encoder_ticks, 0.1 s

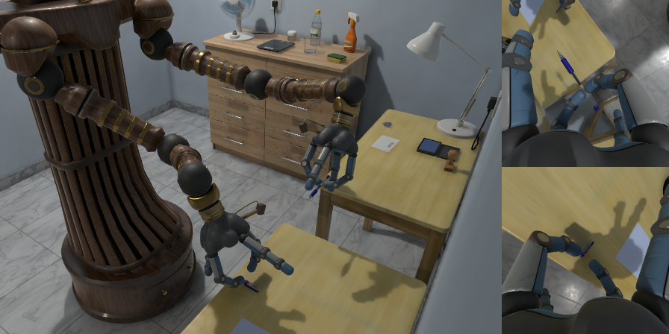R joints -40 55 67 97 -33 -87 52, 863 -271 27, 54 -1 -84, -1 -100 0, 27, tips 0 -23 163, 146 0 158, 0 23 163, -146 0 158. L joints 12 74 -45 48 76 -93 31, 911 33 147, 3 -53 -84, -100 -6 1, 4, tips 0 12 162, 120 0 176, 0 -12 162, -115 0 177. Torso joints 149. Camera 1252 -838 794, -47 70 -54, 83 56 0
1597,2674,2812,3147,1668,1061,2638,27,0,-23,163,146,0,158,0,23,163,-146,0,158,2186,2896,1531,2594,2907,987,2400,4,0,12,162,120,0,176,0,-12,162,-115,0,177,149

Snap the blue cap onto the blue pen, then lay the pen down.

1606,2669,2814,3115,1673,1089,2650,27,0,-23,163,147,0,157,0,24,163,-146,0,157,2186,2895,1531,2595,2908,987,2401,0,0,7,159,120,0,176,0,-4,156,-115,0,177,149
